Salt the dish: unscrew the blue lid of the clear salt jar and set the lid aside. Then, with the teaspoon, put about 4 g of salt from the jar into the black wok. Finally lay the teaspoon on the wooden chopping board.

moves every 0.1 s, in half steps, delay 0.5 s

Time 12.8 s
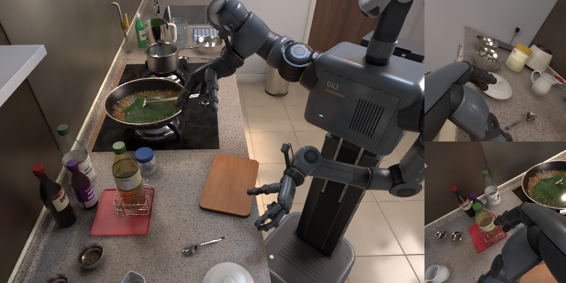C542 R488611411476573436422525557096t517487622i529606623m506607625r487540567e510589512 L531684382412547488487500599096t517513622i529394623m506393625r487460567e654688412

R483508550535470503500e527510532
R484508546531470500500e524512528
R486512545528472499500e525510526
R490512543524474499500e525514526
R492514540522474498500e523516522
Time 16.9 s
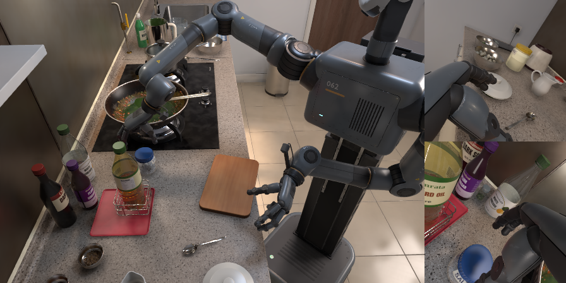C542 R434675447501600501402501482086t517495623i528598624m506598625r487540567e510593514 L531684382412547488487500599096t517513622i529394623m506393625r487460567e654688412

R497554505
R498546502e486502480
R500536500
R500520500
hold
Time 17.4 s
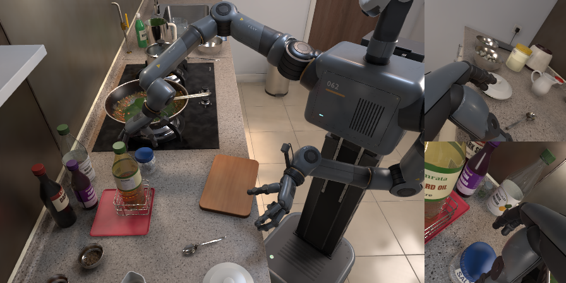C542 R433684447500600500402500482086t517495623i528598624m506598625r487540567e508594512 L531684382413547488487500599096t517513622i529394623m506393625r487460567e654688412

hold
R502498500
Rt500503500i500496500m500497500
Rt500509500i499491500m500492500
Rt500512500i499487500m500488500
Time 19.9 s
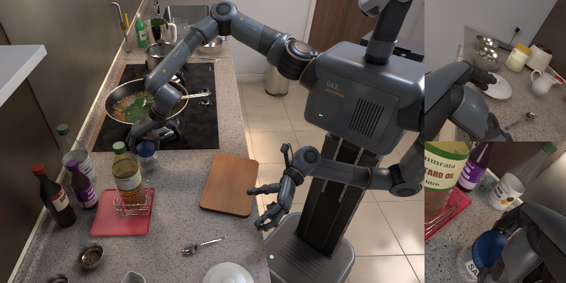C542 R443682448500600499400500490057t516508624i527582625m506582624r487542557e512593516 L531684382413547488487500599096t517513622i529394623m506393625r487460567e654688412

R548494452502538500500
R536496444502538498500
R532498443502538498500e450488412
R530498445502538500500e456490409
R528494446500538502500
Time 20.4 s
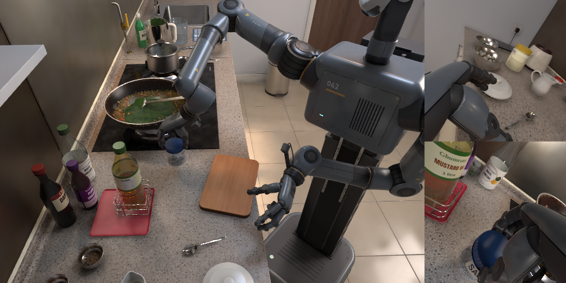C542 R469677443499600499403500526057t516508624i527581625m506582624r487542557e513592517 L531684382412547488487500599096t517513622i529394623m506393625r487460567e654688412

R532498447500538500500
R530498447500538500500
R530496445500536500500
R530496445500536500500
R530496445500538500500
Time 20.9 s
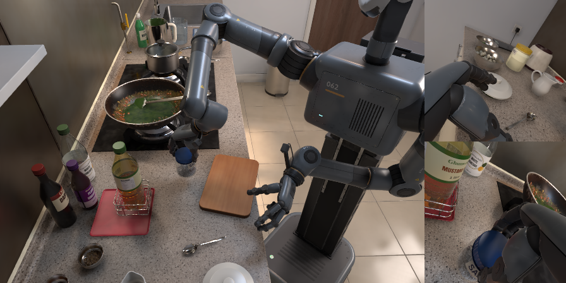C542 R476677429500600500417500555057t516508624i527581625m506582624r487542557e500590494 L531684382413547488486500599096t517513622i529394623m506393625r487460567e654688412

R529496448500538500500
R529496448500536500500e500510429
R530498447500536500500
R530496445500538500500
R530496445500538500500
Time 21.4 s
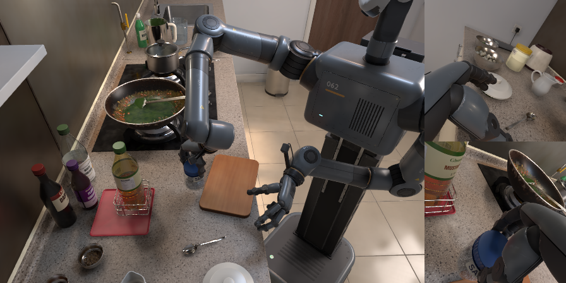C542 R485676414500600500442500581057t517508624i527582625m506582625r487542557e496593473 L531684382413547488486500599096t517513622i529394623m506393625r487460567e654688412

R530498445500536500500e514506436
R530498447500536500500e517502440
R530496447500538500500e519504441
R530496447500538500500t505538491r500501499e522504445
R529496448498536500500e521508449
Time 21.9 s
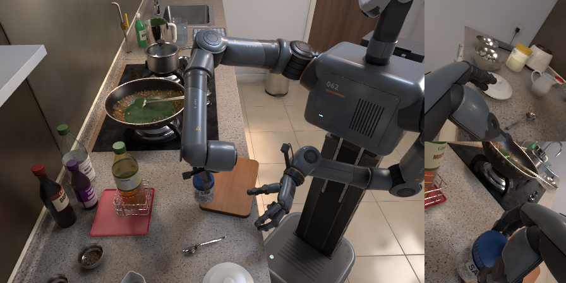C542 R494675398500600500477500597057t517508624i527582625m506582625r487542557e497597455 L531684382413547488486500599096t517513622i529394623m506393625r487460567e654688412

R525496452498534500500
R521498461498528500500
R517498472500520500500 L500500500
R509498484500510500500
hold
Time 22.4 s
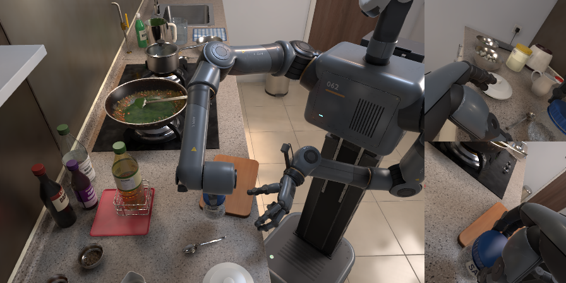C542 R501674385501600501509499600057t518508624i527582625m506582625r486543556e502599439 L531684382413547488486500599096t517513622i529394623m506393625r487460567e654688412

hold
hold
L477502496t500497501i500501500m500501500e476504480
L454506493t500492502i500504501m500504500r500500498e451506459
L437508490t500496501i500502501m500503500r500500499e436504445
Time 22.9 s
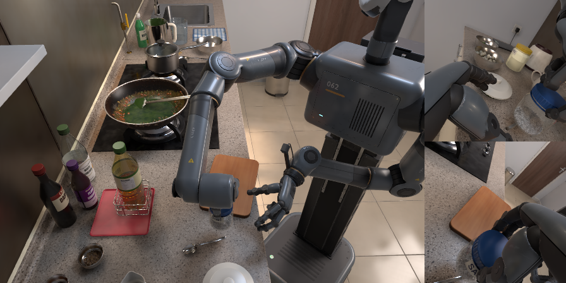C542 R505674378501600500525499597057t518508623i527582625m506582625r486543556e505602433 L531684382413547488487500599096t517513622i529394623m506393625r487460567e654688412

L429510489t500501500i500499500m500501500r500500501e429498451
L427508490t500504499i500499500m500499500r500500501e427492451
L433508491e430488446
Rt503538492 L444506493e441486450
L456504492e454486460
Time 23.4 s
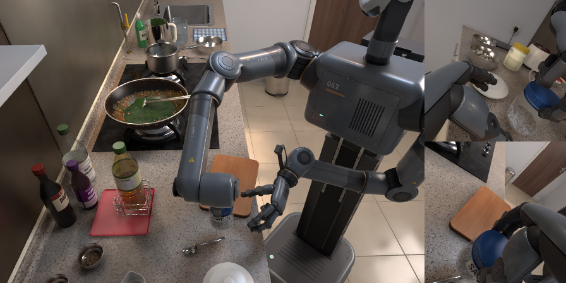C542 R505674378500600500525500597057t518508623i527582625m506582625r486543556e505602434 L522686381412547488487500599094t517507623i529397624m506396625r487460566e645689404

L477502496e475490476
L494502499
hold
hold
Lt500498501i500502501m500503500
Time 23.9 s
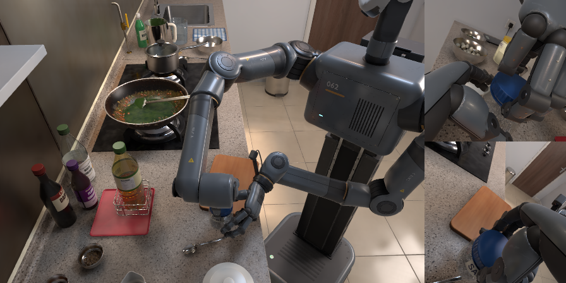C542 R504674378500600500525500597057t518508623i527582625m506582625r486543556e505602434 L505688378412547488486500599096t517511622i529396624m506395625r487460566e627686391

Lt500492501i499508501m500508500
Lt500488501i499512500m500512500
Lt500489501i499511500m500512500
Lt500502500i499509499m500512500
Li499511500m500512500
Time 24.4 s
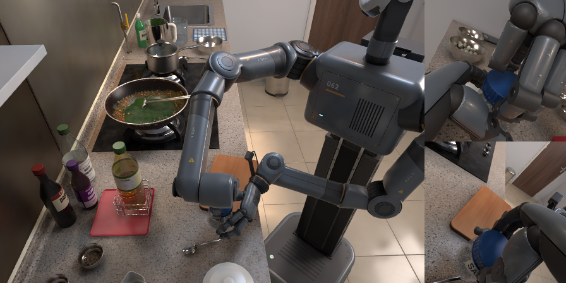C542 R504674378500600500525500597057t518508623i527582625m506582625r486543556e505602434 L504688378413547488487500599096t517511623i529396624m506396625r487460566e627685390

R500500502 Lt500508498i499512500m500512500
Lt500499500i500500501m500500499
Rt502539492 L500498502t500488502i500501500m500502499r500500499
Lt501474502i500507499m500507498r500500497
Lt501463500i499515498m500515497
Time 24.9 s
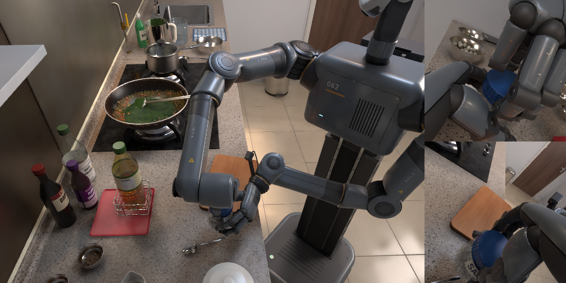C542 R504674378500600500525500597057t518508623i527581625m506582625r486543556e505602434 L504688378413547488486500599075t517506624i527414625m506414625r487460566e627685390

Lt502466499i499515498m500517497r500500497
Lt502466496i499518497m500520496r500500497
Li499519497r500500497
Lr500500497
Lr500500497
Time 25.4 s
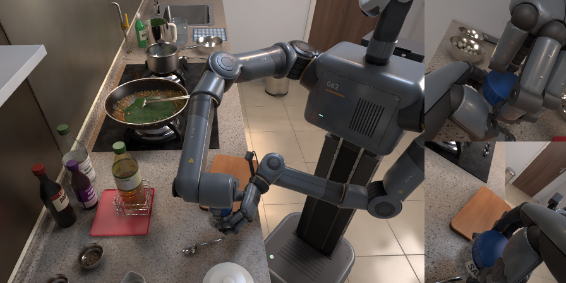C542 R504674378500600501525499597057t517508623i527581625m506582625r486543556e505602434 L504688378413547488487500599063t516497625i527418625m506416624r487460564e627685390

hold
Lt502475499i499514498m500515497
Lt501492501i500505500m500505500r500500501
Lt500501500i500499500m500499500
Lt500501500i500499500m500499500
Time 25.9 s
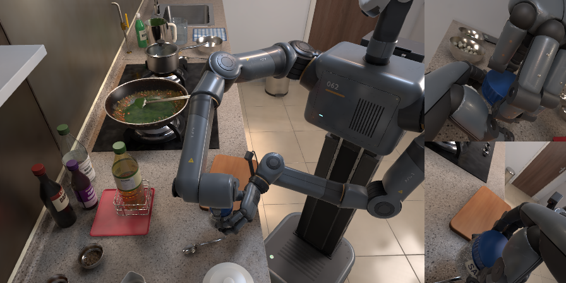C542 R504674378501600501525499597057t517508623i527581625m506582625r486543556e505602434 L504688378413547488486500599061t516495624i527419625m506416624r487460558e626685390

Lt500501500i500498500m500498500
Lt500501500i500498500m500498500
Lt500503500i500497500m500497500
Lt500502500
Lt500500501
Lt500497500
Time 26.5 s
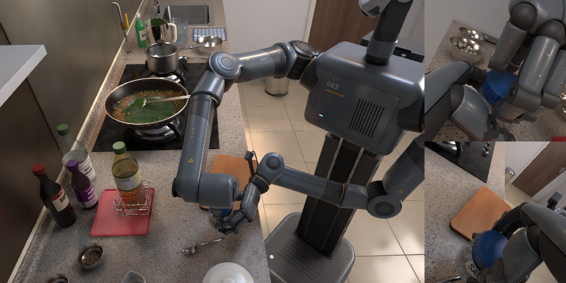C542 R504674378500600501525499597057t517508623i527581625m506582625r486543556e505602434 L504688378413547488486500599067t516498624i527416625m506414624r487460559e626685390

Lt500496500
Lt500496500
Lt500498500
L504500501t500498500
L507502503
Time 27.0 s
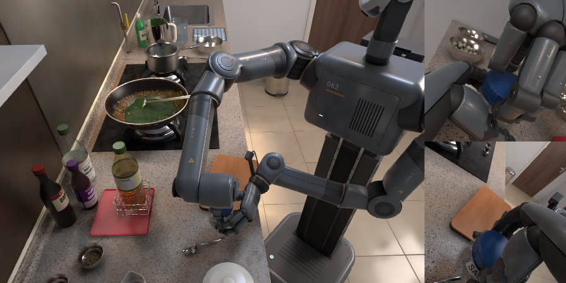C542 R504674378500600500525500597057t516508623i527581625m506582625r486543556e505602434 L504688378412547488487500599070t516499625i527413625m506411624r487460559e627685390

L507502503
Lt500499500
hold
hold
Lt500505499i499505500m500506500r500500507
Li499511500m500511500
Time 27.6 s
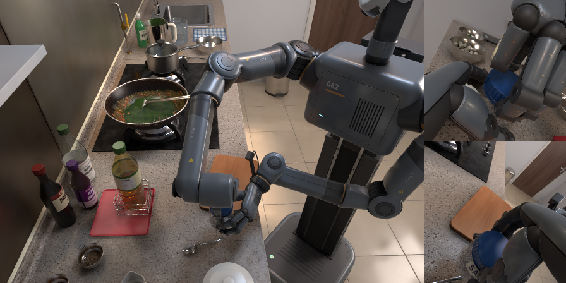C542 R504674378501600500525500597057t516508623i527581625m506582625r486543556e505602434 L505688378413547488487500599068t516496624i527413625m506411624r487460559e627686390

Lt500502499i500499500m500501500
L500498502500502500500t501486501i500504500m500504500r500500501
L500498502t502471499i499510499m500510498r500500497
Lt502463496i499517498m500517496
Li499518498r500500497
Lt503464494i498521497m500520496r500500497
Rt505539492i498479496
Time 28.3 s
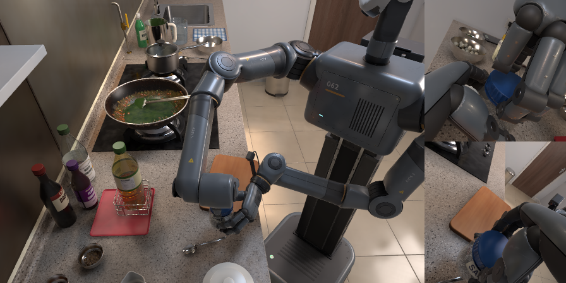C542 R504674378501600501524499597057t516508623i527581625m506582625r486543556e505602434 L505688378412547489487500599066t517497624i527416625m506414625r487460566e628686390

Lr500500497
hold
R500498500498494500500 Lr500499497
R500498500498486500500
R500498500500478500500
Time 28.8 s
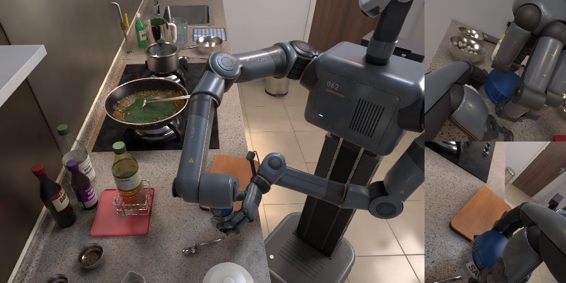C542 R505674378501600501525499597057t516508623i527581625m506582625r486543556e505602434 L505688378412547489487500599062t516493624i527416625m506414624r487460561e628686390

R500500500500474500500 Lr500499499
R500500500500470502500
R498500500498464500500
R498500500498460500500t496539492m500485496
R498500500498456500500
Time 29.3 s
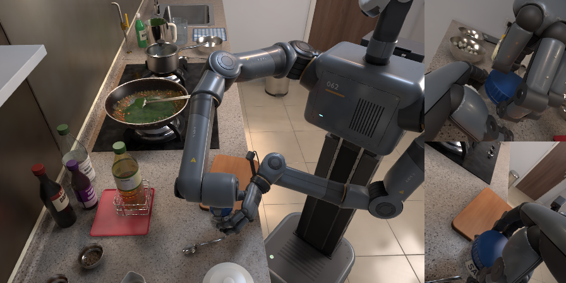C542 R505674378501600500516500599057t520508624i527581625m506581624r486543556e505601433 L505688378413547488487500599062t517494624i527416625m506414624r487459558e627686390

R500500500500462500500t493540492 Lt500464494r500499499
hold
hold
hold
R500500500498462500500
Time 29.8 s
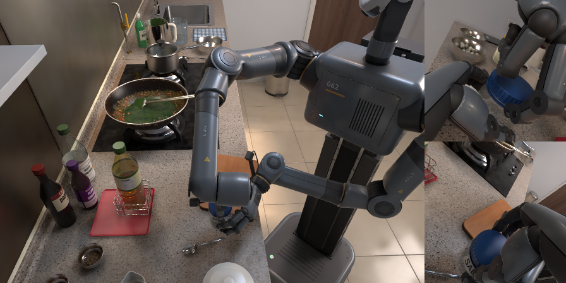C542 R505674378501600500485500599057t524507624i527581625m506580624r486543556e506598433 L505688378413547487485500599062t518494624i527416625m506415624r487458557e627686391

R500498500498426500500
R502498502500406500500t505539492i499481497m500482496
R502498502500396500500e497452535
R500498502500392498500
R498498502500390498500
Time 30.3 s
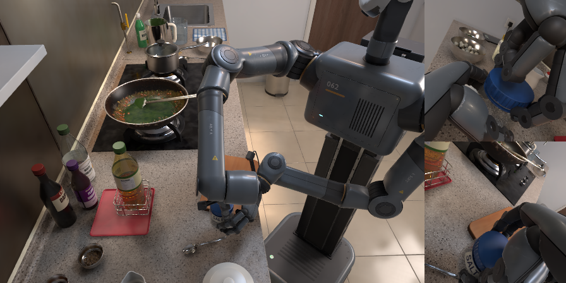C542 R504674378500600500467500594057t514508623i527581625m506582624r486543556e506595434 L505688378413547488487500599062t516494624i527417625m506414624r486457556e628686390

R498498502500392500500
R500500502500392500500
R500500502500392500500
R500500502500398500500t505539492e487492592
R499498504500438500500
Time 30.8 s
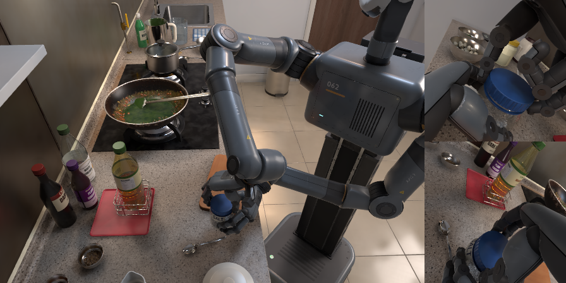C542 R504674378501600500404501527057t515508623i527581625m506582624r486543556e504585445 L505688378412547489487500599062t515494624i527417625m506415624r486457556e628686390

R498498502500478498500
hold
Lt505463494i499518497
Rt503530496i499485498m500487497
R498502502t501510500i500495500m500495500
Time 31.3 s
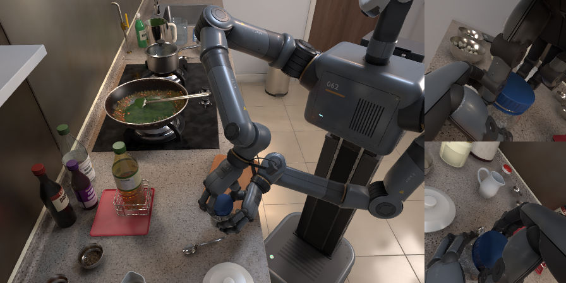C542 R505673378499600500418499442057t516508623i527581625m506582624r486543556e500581466 L505688379412547489487500599062t515494624i527418625m506415624r486457556e628686390

Rt500499500i500501500m500501500
Rt500499500i500501500m500501500
Rt500499500i500501500m500502500
Rt500498500i500502500m500502500
Rt500495500i500505500m500505500r500499502
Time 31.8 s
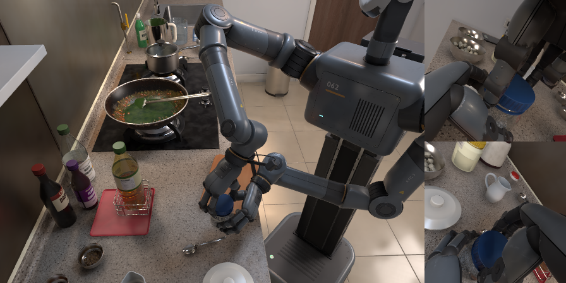C542 R505673378500600500420500441058t517507624i527582625m506582625r486543556e500582467 L505688378413547489487500599062t515494623i527418624m506415624r486457556e628686390

Rt500493500i501511500m500510500r500499505
Rm500508500r500499505
Ri500505500r500499505
Rt500495500r500499505
Rt500495499r500499505 L500500500500500500500
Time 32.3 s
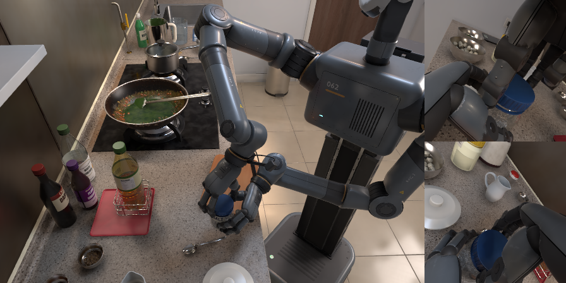C542 R504674378500600500419500441068t517503624i527587625m506588625r486542557e500582466 L505688378412547489487500599062t516494623i527417624m506415624r486457556e628686390

R502500502500508500500 Lt505464495i498519498
R502500502500546500500t499495499
R502498500500586500500
R503498495502606502500t500495499e516506403
R501500496502610502500t500499500
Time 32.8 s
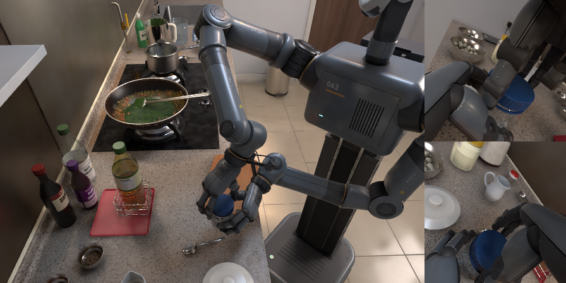C542 R504674378500600500418500442077t517501624i528594625m506594625r487541566e500582466 L506688378412547489487500599062t516494623i527417624m506415624r486457556e628686390

R502500498500610502500t501502500
R500500502500610502500
R500500502500608502500t501502500
R502500498500608502500e513540451
R501500496500608502500t503498500
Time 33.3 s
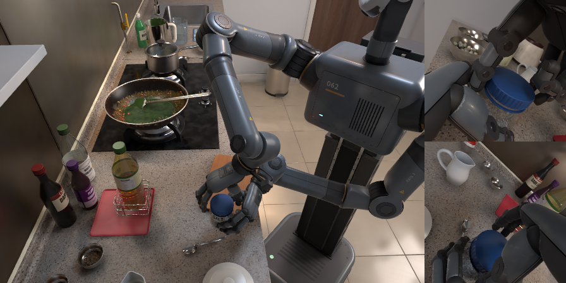C542 R504674378501600500401501511081t516496623i528594625m506594625r487541567e502584449 L506688378412547489487500599062t517494624i527417625m506415624r486457556e628686390

R502500498500610502500
R500500500500610500500
R500500500500600500500
R500500502500562500500t499500500
R500500502500522500500
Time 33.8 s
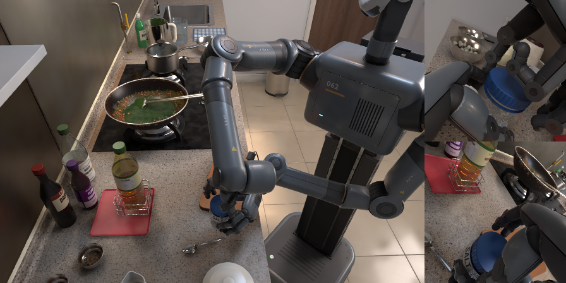C542 R504674378500600500467500595078t517500623i528594625m506594625r487541567e506594435 L506688378412547489487500599062t517494624i527417625m506415624r486457556e628686390

hold
hold
Lt502464494
hold
Rt500506500i500495500m500495500
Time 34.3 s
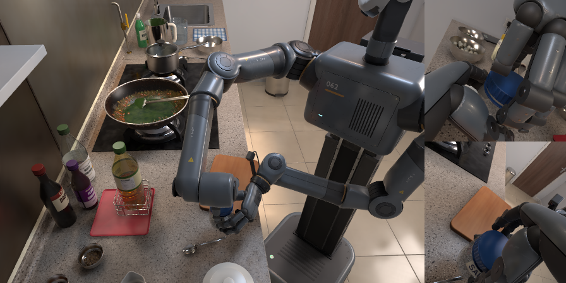C542 R504674378500600500526500597078t517500623i528594625m506594625r487541567e504602434 L505688378412547489487500599062t517494624i527417625m506415624r486457556e628686390

Rt500512500i499490500m500489500
Rt500512500i499489500m500488500
Rt500512500i499489500m500488500
Rt501500500i500498500m500499500
Rt501514500i500496500m500494499r500500499
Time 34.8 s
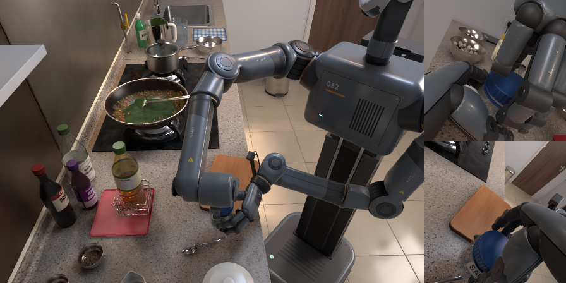C542 R504674378500600500526500597076t517501623i528593625m506593625r487541567e504602434 L505688378412547489487500599061t516494623i527417625m506415624r486457556e628686390

Rt502529496i499489499m500488497r500500497
Rt503539492i499483498m500482495
Rr500500497
Rt503538491i499481497m500480495r500500497
Rr500500497
Rr500500497
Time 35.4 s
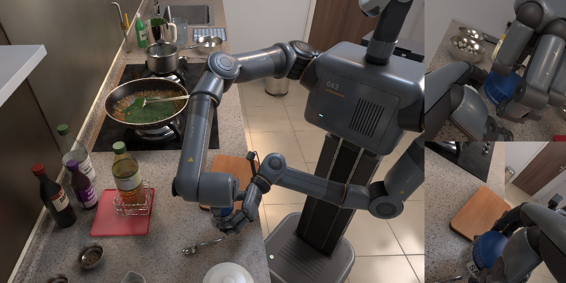C542 R504674378500600500525500597059t517509624i527584625m506584625r487541565e504602434 L505688378412547489487500599061t516494623i527417625m506415625r486457556e628686390

hold
Rr500501497
R500500500500484500500
R500498500500454500500
R500498500500426500500r500501499e511464494
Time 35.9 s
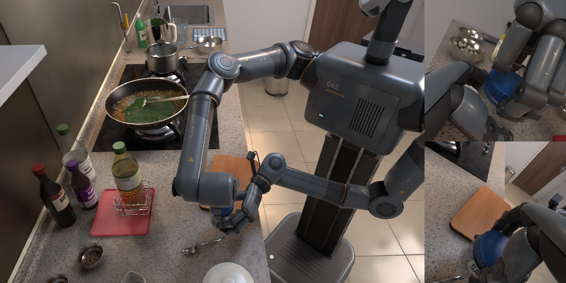C542 R504674378500600500525500597058t516510624i527583625m506584625r487541560e504602434 L506688378412547489487500599061t516494623i527417625m506415625r486457556e628686390

R502498500500406500500 Lt505464495
R502498502500396500500
R500498502500394500500
R498498502502394500500
R498498502502392500500
R498498502500394500500
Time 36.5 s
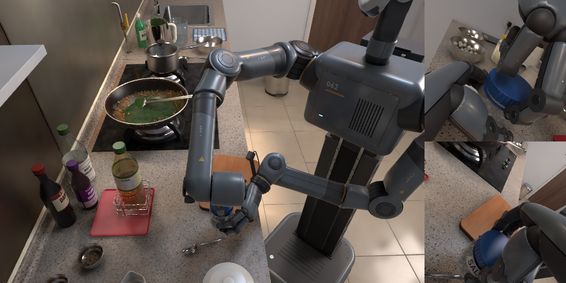C542 R504674378500600499485501599058t516510624i527583625m506584625r487542557e506596434 L505688378412547489487500599062t516494623i527417625m506415625r486457556e628686390

R499500504500394498500
R499500504500392498500e483472583
R499500504500392498500
R498500502498394498500
R498500502498394498500
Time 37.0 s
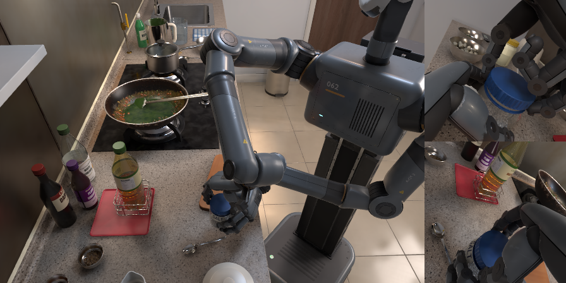C542 R505673378500600500408500540058t516509624i527583625m506584624r486542557e504586444 L505688378412547489487500599062t517495624i527417625m506415625r486457556e628686390

R498500502498418500500
R496500503498460500500
R498500500
hold
hold
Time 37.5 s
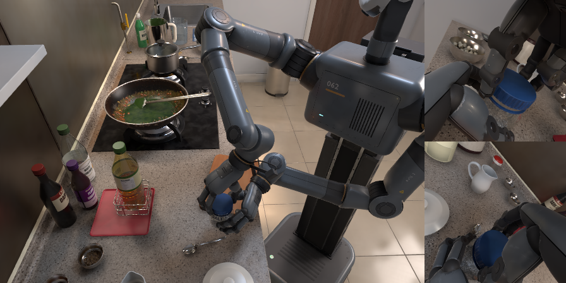C542 R505673378501600501417501444058t517510624i527583624m506584624r486542557e499582468 L505688378412547488487501599062t517495624i527418625m506416625r486457556e628686390

hold
R496498503
R496494503 Lt503463494
R498492500
R498490500
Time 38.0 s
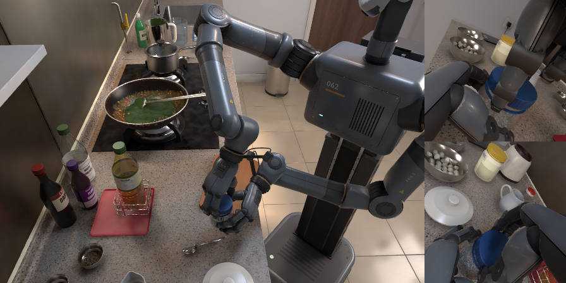C542 R505673378500600500437500423058t517510624i527583624m506584624r486542557e499583473 L505688378412547489487500599062t517495624i527418625m506416625r486457556e628686390

R498488498
R498488500
R498492500
hold
hold
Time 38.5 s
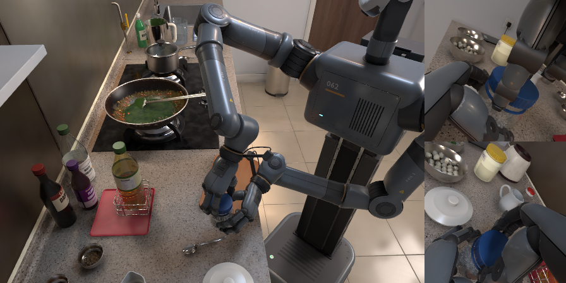C542 R505672378500600500436500423058t517510624i527583624m506584624r486542557e499583474 L505688378412547489487500599062t516495623i527418625m506416625r486457556e628686390

hold
hold
hold
R500474500
R496452503500502500500
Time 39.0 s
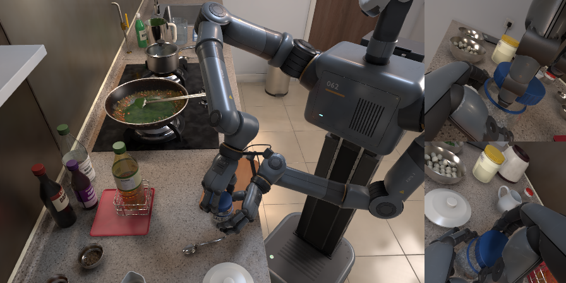C542 R504670378500600500436500423058t516510623i527583624m506584624r486542557e499582474 L505688378412547489487500599061t516494623i527417625m506415625r486457556e628686390

R482456510500514500500e510482518
R465474519500528500500 L504498499
R454488523500534500500 L521500494
R452500526502536502500 L542500486
R452504526502536502500 L563494478
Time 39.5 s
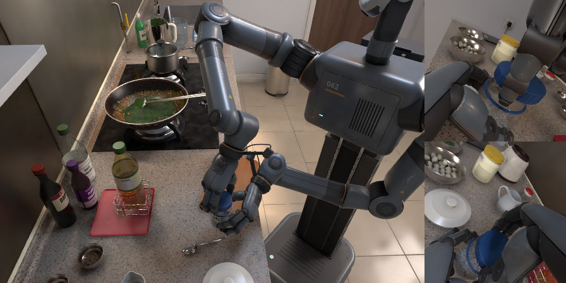C542 R504667378500600500436500423058t516510623i527583624m506584624r486542557e500581477 L505688378412547489487500599061t516494623i527417625m506415625r486457556e628686390

R454504525500536502500 L574488469500502500500
R458506523500536500500 L568472460500506500500e568504471
R461510522500538500500 L556454454500508500500e558498464
R467518517500538502500 L545442450500510500500e546494465
R472526514500536502500 L537438448500512500500e538492464
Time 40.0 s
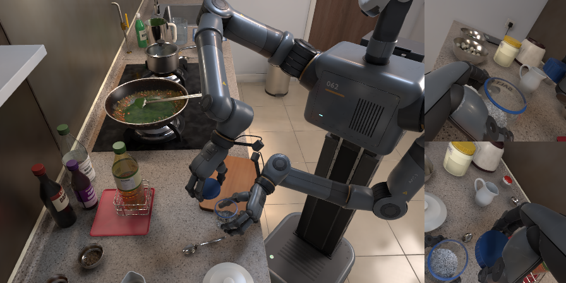C542 R494662384500600500417500444058t516510623i527583624m506584624r486542557e501580479 L512688376412547489487500599061t516494623i527417625m506415625r486457556e636687389

R476528511500536502500 L537436448500512500500e533490461
R480530510502536500500 L537436450500512500500e531486461
R482532512502536500500 L537434450498512500500e529484460
R480532512500536502500 L535434448498510500500e526480458
R480532512500536502500 L533438451500510500500e524480457
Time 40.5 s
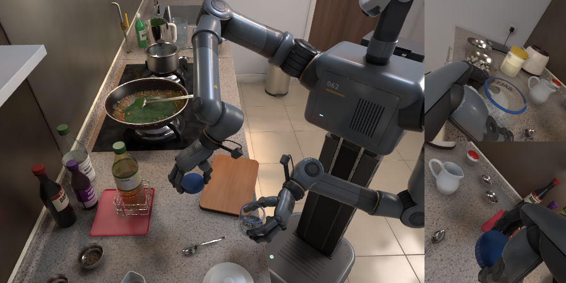C542 R482666390500600500402500479058t516510623i527583624m506584624r486542557e500581476 L529676363412547497496500600061t516494623i527417625m506415625r486457556e651687380

R480530510500536502500 L532440453500510500500
R480530512500536500500 L527452462500508500500
R480530512500536500500 L519464474500506500500
R480532512500536500500e498518468 L510480488
R480532510500536502500 L504494497
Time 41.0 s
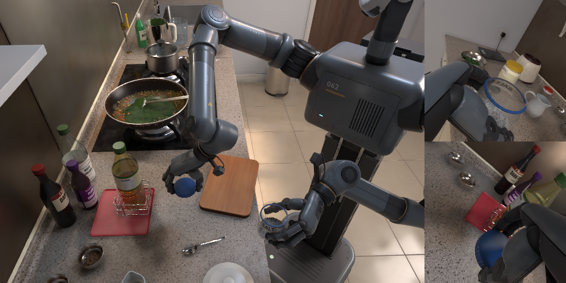C542 R477674393500600500400500510058t516510623i527583624m506584624r486542557e498584467 L537660351412547505506500600061t516494623i527417625m506415625r486457556e659682369

R480532510500536502500
R480536512500534500500
R485556509500526500500
R491574508500516500500 L500500500500502500500
R497570505500508500500
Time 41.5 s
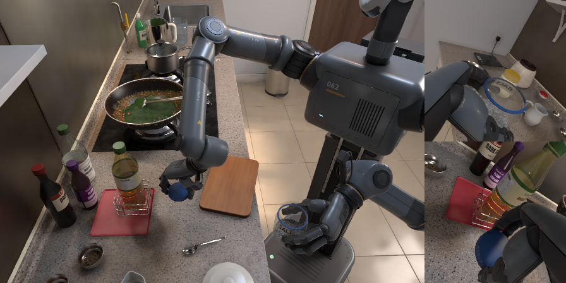C542 R471683396500600500410500543058t516510623i527583624m506584624r486542557e498590459 L543650344412547511512500599061t516494623i527417625m506415625r486457556e662679364

R498550500 L500498500
R500526500
R502508502
hold
hold
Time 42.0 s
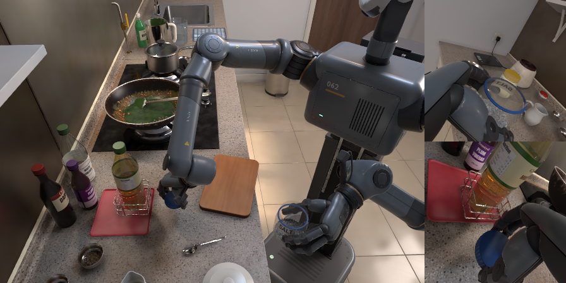C542 R467699398501600501423500564058t516510623i527583624m506584624r486542557e497600453 L543651344413547511513500599061t516494623i527417625m506415625r486457556e662679364

hold
hold
R500502500
R500506500
R500508500
